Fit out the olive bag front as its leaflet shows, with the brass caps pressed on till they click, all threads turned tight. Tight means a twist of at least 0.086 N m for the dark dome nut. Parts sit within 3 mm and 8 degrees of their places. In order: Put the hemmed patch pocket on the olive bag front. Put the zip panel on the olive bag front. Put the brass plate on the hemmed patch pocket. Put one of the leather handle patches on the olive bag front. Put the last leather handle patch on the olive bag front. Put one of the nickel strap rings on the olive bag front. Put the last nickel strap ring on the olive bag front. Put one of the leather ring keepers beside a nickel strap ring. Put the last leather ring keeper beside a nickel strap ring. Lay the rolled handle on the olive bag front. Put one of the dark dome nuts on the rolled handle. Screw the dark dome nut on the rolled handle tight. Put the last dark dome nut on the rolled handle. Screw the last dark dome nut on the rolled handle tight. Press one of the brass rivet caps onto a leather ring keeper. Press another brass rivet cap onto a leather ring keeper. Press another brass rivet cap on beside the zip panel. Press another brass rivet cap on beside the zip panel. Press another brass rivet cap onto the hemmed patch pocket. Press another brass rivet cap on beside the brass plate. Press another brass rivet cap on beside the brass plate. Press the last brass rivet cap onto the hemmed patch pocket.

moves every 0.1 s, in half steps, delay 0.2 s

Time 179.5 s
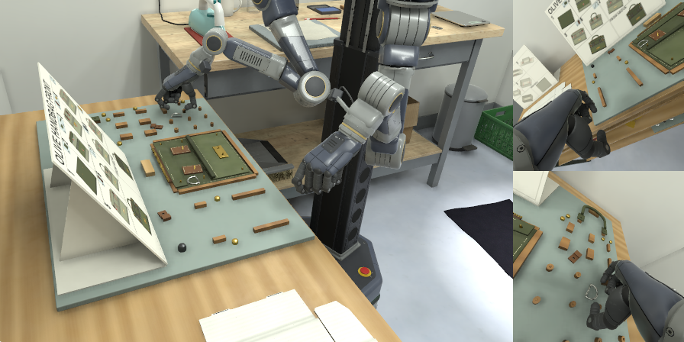C533 R447654561499600500400499493025t516519607i516575607m506543574r489540566l478539559e545631557 L538641446500600500587500549023t517479606i517427608m506456574r490460566l479461560e588646501

R500514500e505508520
R501508502500500500500e501504511
hold
hold
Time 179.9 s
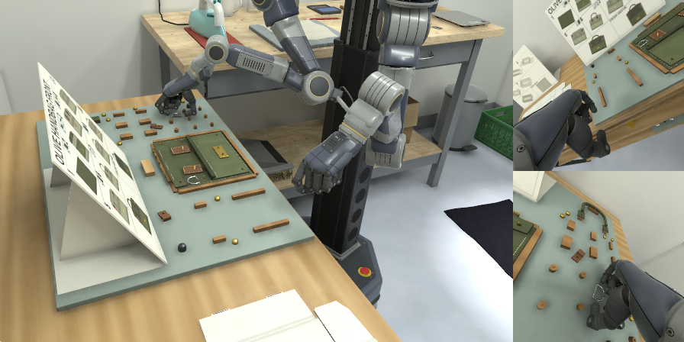C533 R447658559497600499400497497026t516519606i516575607m506543574r490540566l479539559e548632563 L538641446500600500587500549023t517479606i517427608m506456574r490460566l479461560e588646501

Rt500504500i500496500
Rt501504500i501495500
hold
Ri501495500
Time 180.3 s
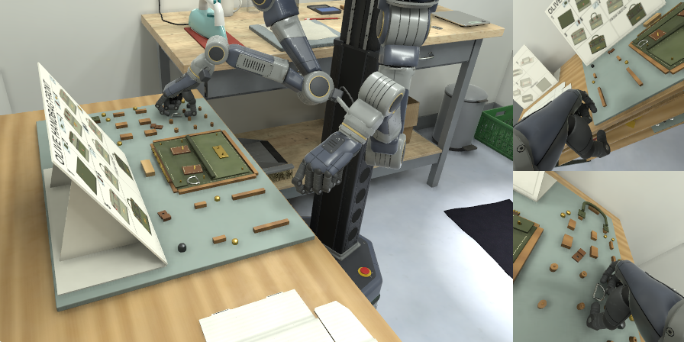C533 R447658559497600500400497496024t516519606i516573607m506543574r490540566l479539559e548633563 L538641446500600500587500549023t517479606i517427608m506456574r490460566l479461560e588646501

Ri500495500
Rt500502500
Rt499497500i500495500
Rt500497500i501495500
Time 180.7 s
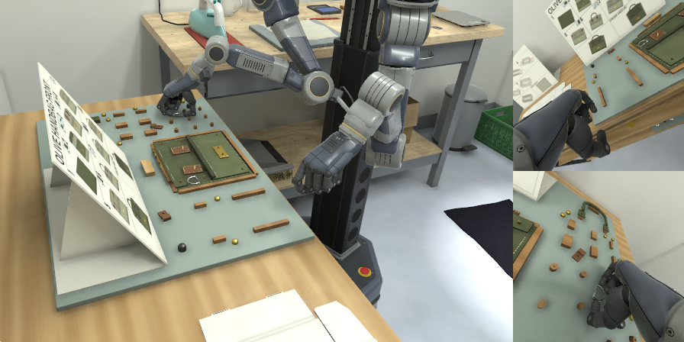C533 R447658559497600500400497496018t517522606i517567607m506543574r490540566l479539559e548633563 L538641446500600500587500549023t517479606i517427608m506456574r490460566l479461560e588646501

hold
Rt500504500i500499499
Rt501506500i500499499m500500498r500500498l500500498
Rm500500497r500500497
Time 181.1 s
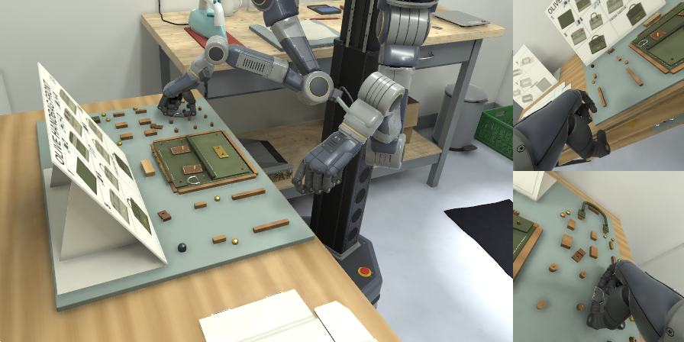C533 R447658559497600500400497496018t516520606i518563608m506543574r490540566l479539559e548633563 L538641446500600500587500549023t517479606i517427608m506456574r490460566l479461560e588646501

Rt500505499i501495498m500500497l501500497
R498502501i501493497m500500497r500500497
Rt500504498i502492496m500500497r500500497l501501498
Rt500505498i502491496m500500497l500500498
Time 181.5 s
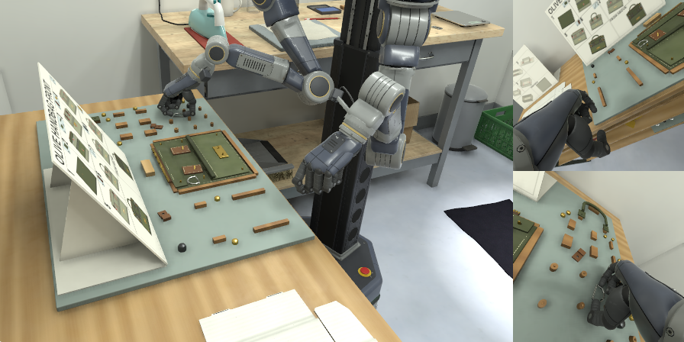C533 R447658559497600499400497496016t517524607i517566608m506543571r490540563l479539557e548633563 L538641446500600500587500549023t517479606i517427608m506456574r490460566l479461560e588646501

R501498502m500500497r500500497l500500498
R501492502
R499480503t499506497m500500497r499500497l500501498
R500472500500498500500e481516516
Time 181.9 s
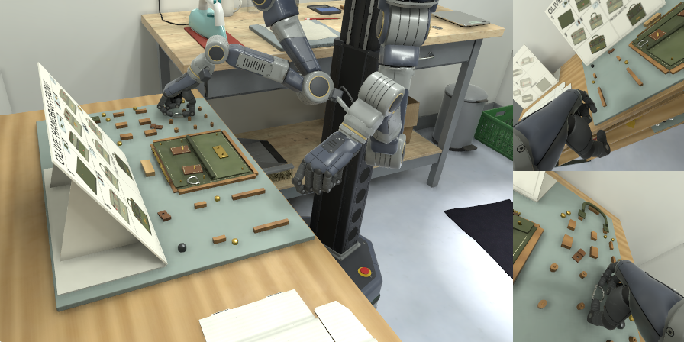C533 R447658559497600499400497496016t517524607i518566608m506543567r491540560l479540554e548633563 L538641446500600500587500549023t517479606i517427608m506456574r490460566l479461560e588646501

R503474492500486500500e473528537
R502480481500472500500m500501498r500501499l500501498e469530538
R503488468500456500500e461530540
R504494456499442498500e444540565
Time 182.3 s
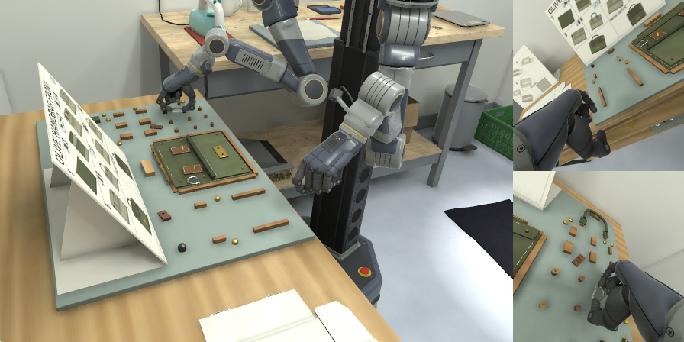C533 R447653558497600500401497489016t517524607i518567608m506543565r490540558l478541553e544636567 L538641446500600500587500549023t517479606i517427608m506456574r490460566l479461560e588646501

R503498450499432498500m500501499r500501499e422544593
R502500448500430500500e404536606
R504500447499430498500
R506500446499428498500r500501499
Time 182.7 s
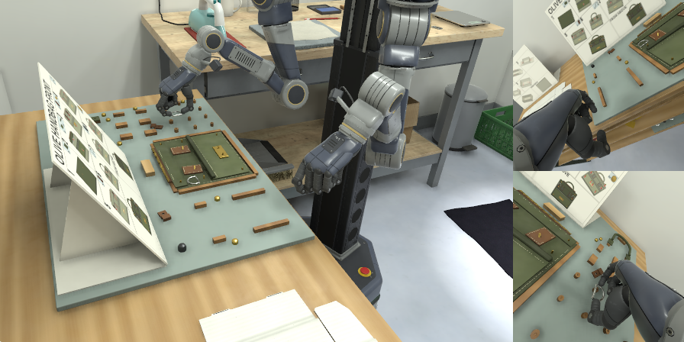C533 R448652547498600499416498446016t517524607i518567608m506545563r490541557l478541551e532644581 L538641446500600500587500549023t517479606i517427608m506456574r490460566l479461560e588646501

R507500448499430498500
R506500446499430498500
R503498446497430499500
R503498446497430499500
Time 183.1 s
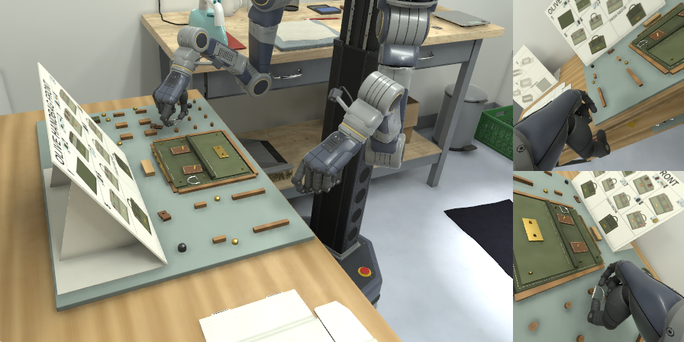C533 R450652535499600500456500410017t517524607i518567608m506545563r490542556l478541551e504645606 L538641446500600500587500549023t517479606i517427608m506456574r490460566l479461560e588646501

R505498445498430501500
R506498446498430501500
R504500452497438499500
R503504459497450499500
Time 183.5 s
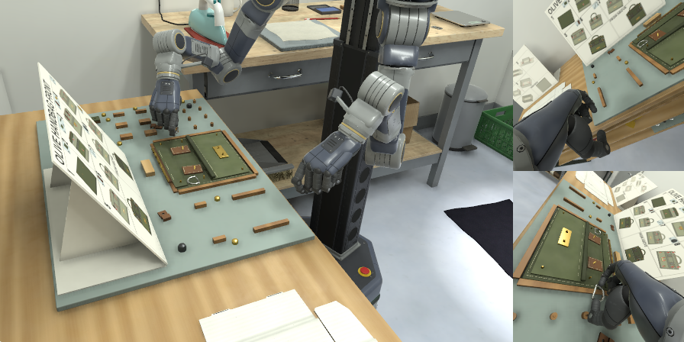C533 R451652523499600500509500400017t517524607i518567608m506545563r490542556l478541551e479636611 L538641446500600500587500549023t517479606i517427608m506456574r490460566l479461560e588646501

R503506474498468501500
R502506490500486500500
R501504497500496500500
hold
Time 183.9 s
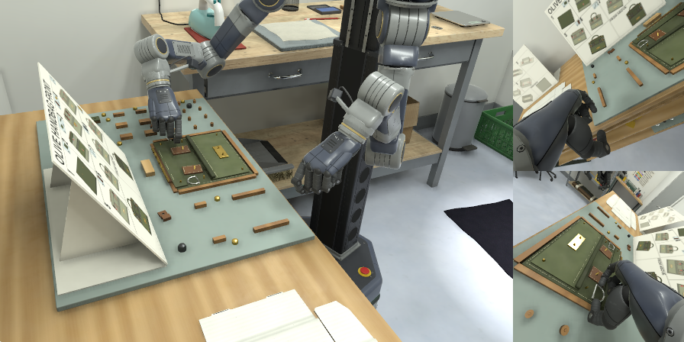C533 R451653516500600500539500408017t517524607i518567608m506545563r490542556l478541551e466629604 L538641446500600500587500549023t517479606i517427608m506456574r490460566l479461560e588646501

hold
R503500501
hold
hold
R503498501
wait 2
R503500501
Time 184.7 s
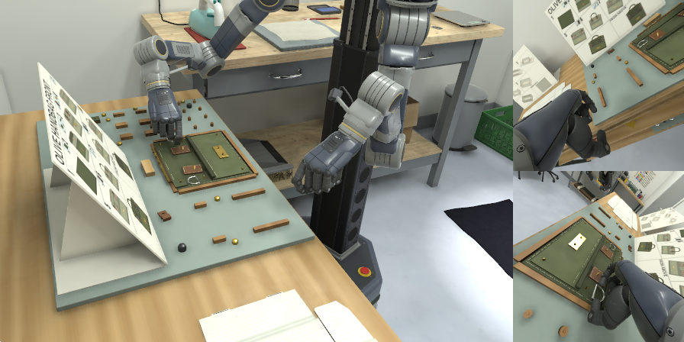C533 R451654515500600500541500409017t517524607i518567608m506545563r490542556l478541551e466629604 L538641446500600500587500549023t517479606i517427608m506456574r490460566l479461560e588646501

R502502499
R499504498
R499506498500502500500
R501506497500504500500
R501506497
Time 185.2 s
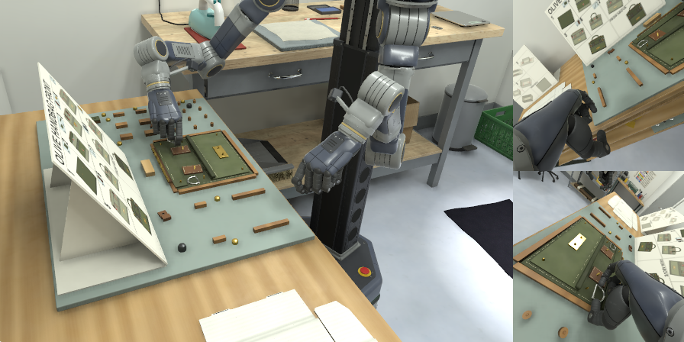C533 R451654515500600500541500409017t517524607i518567608m506545563r490542556l478541551e466629604 L538641446500600500587500549023t517479606i517427608m506456574r490460566l479461560e588646501

R500506500
R501502502498500501500
hold
hold
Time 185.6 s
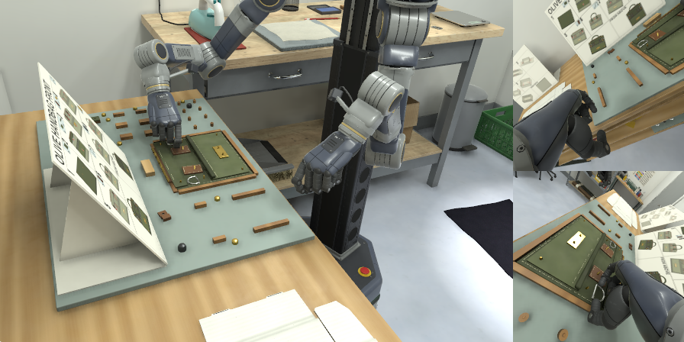C533 R451656515500600500540500408017t517524607i518567608m506545563r490542556l478541551e467630603 L538641446500600500587500549023t517479606i517427608m506456574r490460566l479461560e588646501

hold
hold
Rt499503498i500495498
Rt500501500i500499500
Rt500498500i500501500
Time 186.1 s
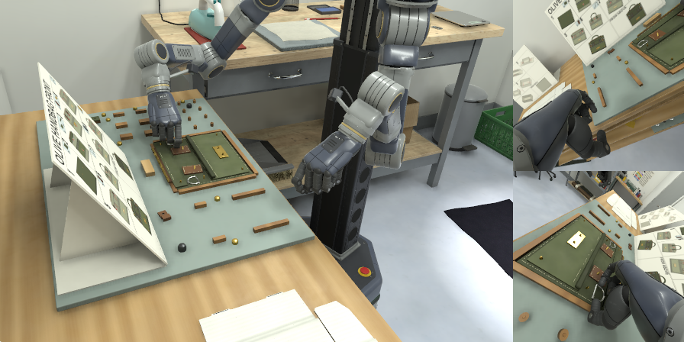C533 R451656515500600499539499408017t517524607i518567608m506545563r490542556l478541551e467630604 L538641446500600500587500549023t517479606i517427608m506456574r490460566l479461560e588646501

Rt500496500i500503500
Rt500495500i500504500
Rt500498500i500504500
R503500501i500503500
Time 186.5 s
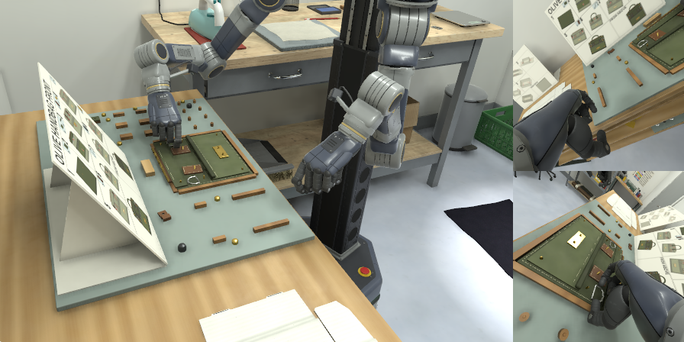C533 R451656515500600499539499408018t517523607i518567608m506545563r490542556l478541551e467630604 L538641446500600500587500549023t517479606i517427608m506456574r490460566l479461560e588646501

Ri500503500
hold
hold
R502494499t500498499i499505500m500499505r500498503l501498502e492492502
R502490499i498506500m500498507r500498506l501498505
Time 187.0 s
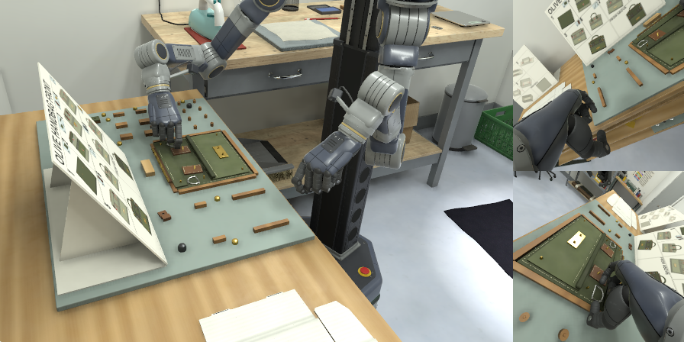C533 R451656515500600499539499408023t517521607i518572608m506545563r490542556l478541551e467630604 L538641446500600500587500549023t517479606i517427608m506456574r490460566l479461560e588646501

R502482499i498503500m500498507r500499505l500499504
R505476496501500497500i499499500m500500506r500500503l500499503
R514478478504502494500m500500505r500500502l500500502
R525484455504504489500r500500502
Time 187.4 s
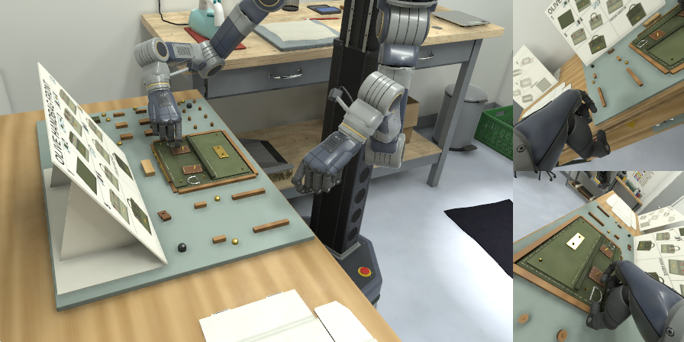C533 R451655514500600499539499408026t517519606i517577608m506544568r490540560l479539554e466629604 L538641446500600500587500549023t517479606i517427608m506456574r490460566l479461560e588646502

R537492432506506484500r500500502l500500502
R545498415509508481500r500500502
R549500411508508479500r500500502l500500502e479478426
R545498417506508480500r500500502
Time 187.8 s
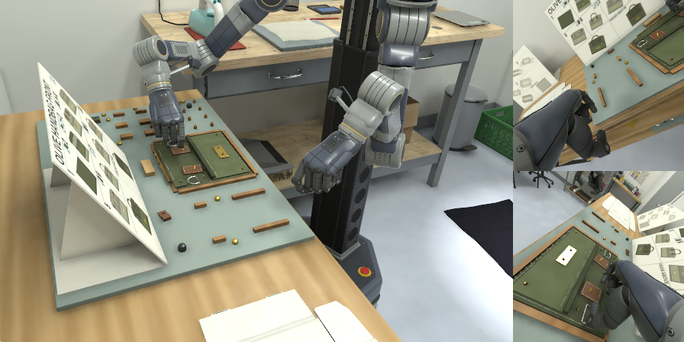C533 R457651505508600503537500407025t517519606i516575608m506543574r490541563l478539557e461626595 L538641446500600500587500549023t517479606i517427608m506456574r490460566l479461560e588646502

R533498438504506485500l501500502
R524500460500504491500
R512500483500504496500
hold
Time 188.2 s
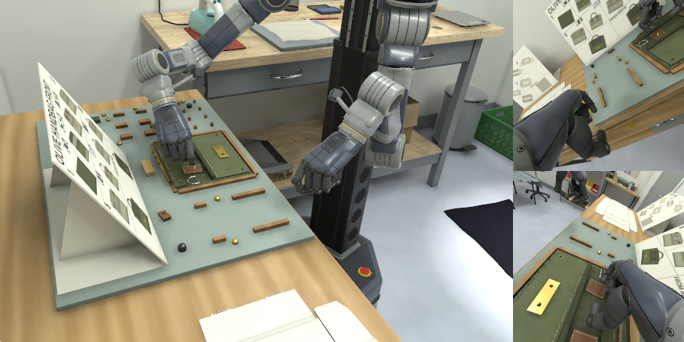C533 R467651487523597508532501405025t517519606i516575608m506543574r490541565l478539559e458621580 L538641446500600500587500549023t517479606i517427608m506456574r490460566l479461560e588646501

hold
hold
hold
hold
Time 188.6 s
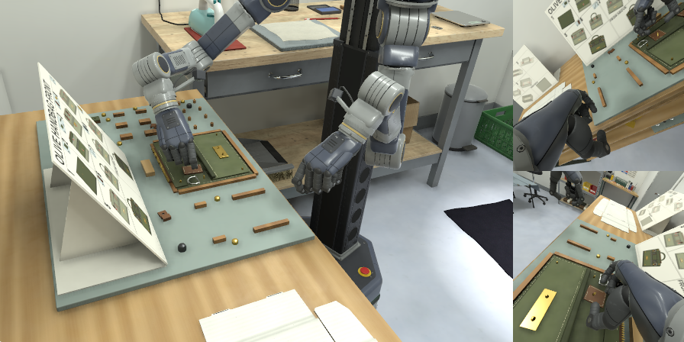C533 R468651485525596508530500405025t517519606i516575608m506543574r490541566l479539560e458621578 L538641446500600500587500549023t517479606i517427608m506456574r490460566l479461560e588646501

R501498502
R499498503
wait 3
R505504502
R510510502
R512516501
R512518503
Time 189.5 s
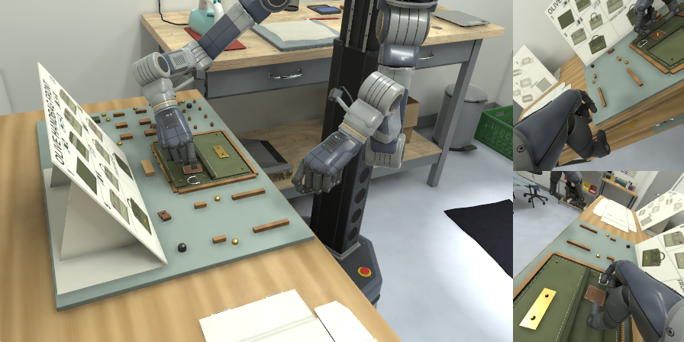C533 R468651485525596508530500405025t517519606i516575608m506543574r490541566l479539560e459621578 L538641446500600500587500549023t517479606i517427608m506456574r490460566l479461560e588646501

R508518503
R503516501499500503500
R503512501
R503508501
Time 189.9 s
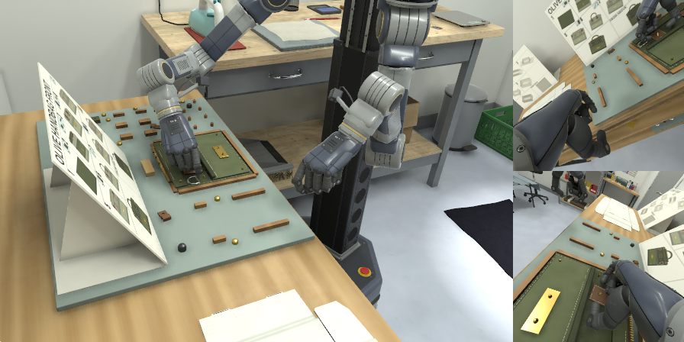C533 R470654485525596508530500405025t517519606i516575608m506543574r490541566l479539560e460623579 L538641446500600500587500549023t517479606i517427608m506456574r490460566l479461560e588646501

R501504502
hold
hold
Rt500504500i501495500
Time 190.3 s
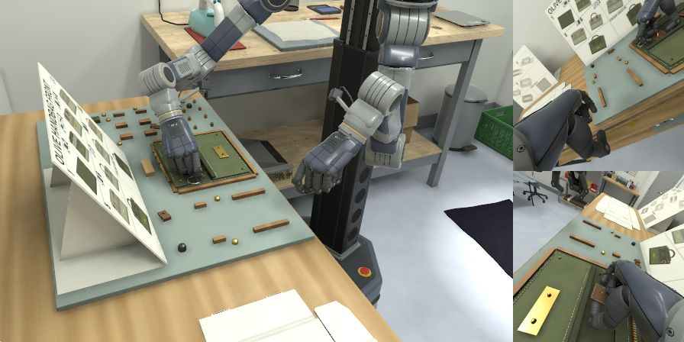C533 R470657485524597508530500405025t517519606i516575607m506543574r490541566l479539560e461624579 L538641446500600500587500549023t517479606i517427608m506456574r490460566l479461560e588646501

hold
Rt500504500
Ri500495500
Ri500495500
Rt500503500i500501500
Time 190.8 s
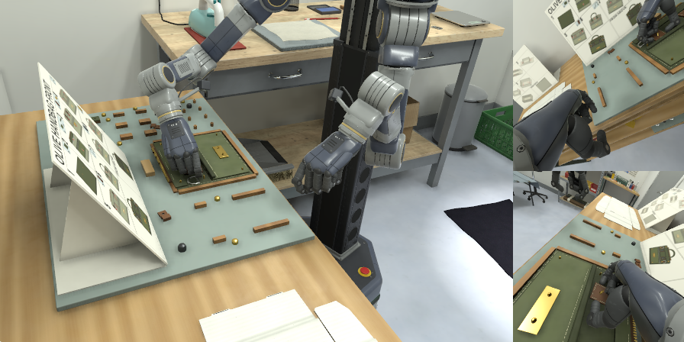C533 R470657485524597508530500405020t517522606i517570607m506543574r490541566l479539560e461624579 L538641446500600500587500549023t517479606i517427608m506456574r490460566l479461560e588646501

Rt500503500
Rt500501500i500498500
Rt500502499i501494498m500500498r500500499l500500498
Rm500500497r500500497
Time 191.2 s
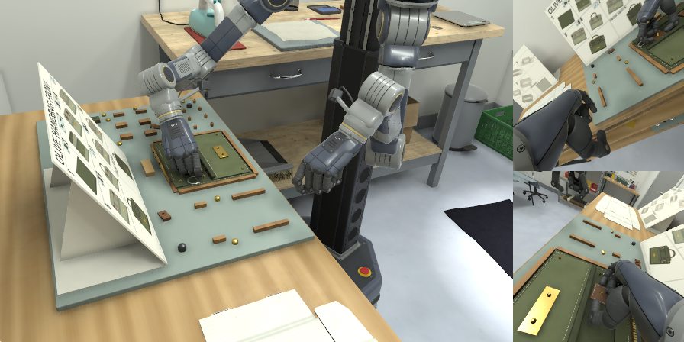C533 R470657485524597508530500405017t517524606i517570608m506543574r490541566l479539560e461624579 L538641446500600500587500549023t517479606i517427608m506456574r490460566l479461560e588646501

Rm500500497l500500497
Rt500503499i501494498m500500497r500500497
Rt500504499i501493498m500500497r500500497l500500498
Rt500505499m500500497l501501498
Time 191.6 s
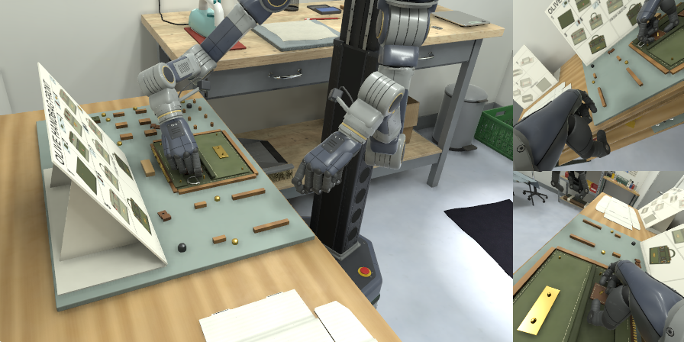C533 R470657485524597508530500405017t517524606i517569607m506543571r490541563l479539557e461624579 L538641446500600500587500549023t517479606i517427608m506456574r490460566l479461560e588646501

Ri501492497m500500497r500500497l501501498
R501500502499498498500
R501500502499492498500t500507498i501491497m500500497r500501497l500500498
R501500502500490500500
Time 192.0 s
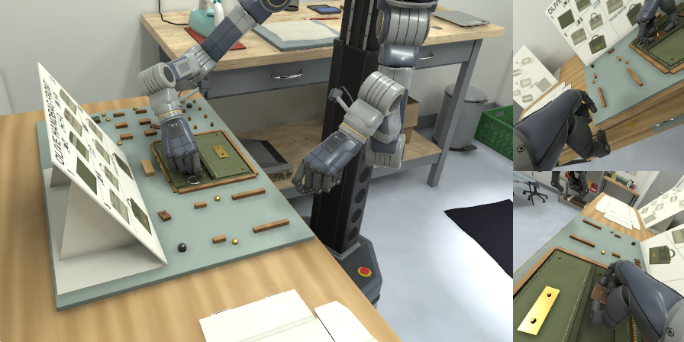C533 R470657485524597508531500405017t517524606i517569608m506543567r490541560l479540555e461624579 L538641446500600500587500549023t517479606i517427608m506456574r490460566l479461560e588646501

R500500500500488500500m500500497l500500498
R500500500498490501500m500501498r499501498l500501498
hold
hold
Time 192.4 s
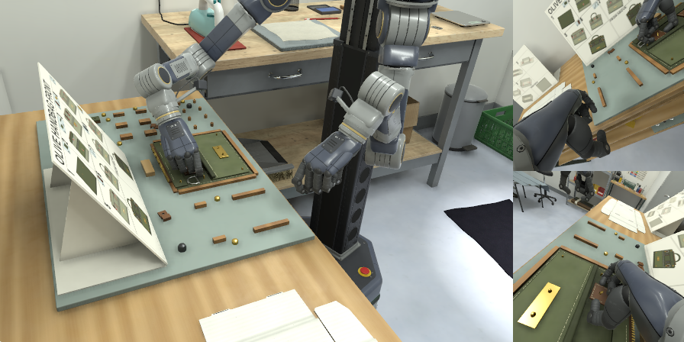C533 R470657485524597510538500408017t518524607i517568608m506543564r491541558l479540553e460623577 L538641446500600500587500549023t517479606i517427608m506456574r490460566l479461560e588646501

Rt499505498i501493497m500501499r500501499
Rt500502499i501498499m500500499r501500500
Rt500499500i500501500m500499500r500500501
Rt500497500i500502500m500499501
Rt499496501i499504500
Rt499497500
Rt499498500
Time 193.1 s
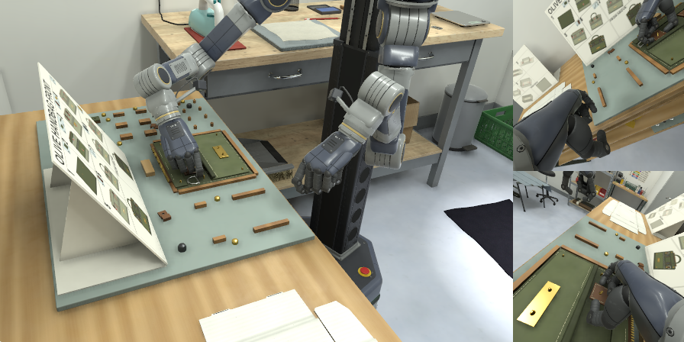C533 R470657485523597510539500408019t518523606i517570608m506544563r490542557l478541551e460623577 L538641446500600500587500549023t517479606i517427608m506456574r490460566l479461560e588646501

Rt500498500
Rt500498500
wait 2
R501494502t498497500i499504500m500500504r500500502l500499502
R501488502t498497500i499505500m500500506r500500504l500498505
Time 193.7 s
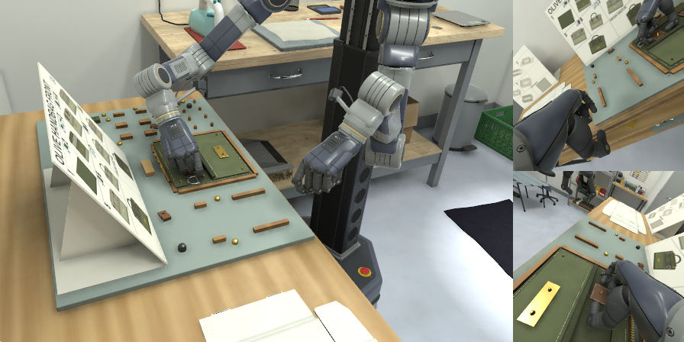C533 R470657485523597510539500408024t518520606i517572608m506544564r490542557l478541551e460623577 L538641446500600500587500549023t517479606i517427608m506456574r490460566l479461560e588646501

R500480504500502500500t499499500i500503500m500500506r500499504l500499504
R499476507500506500500t500501500i500499500m500500506
R490478520499520503500m500500505r500500502l501500502e496504529
R482484537500534504500i500499500r500500502
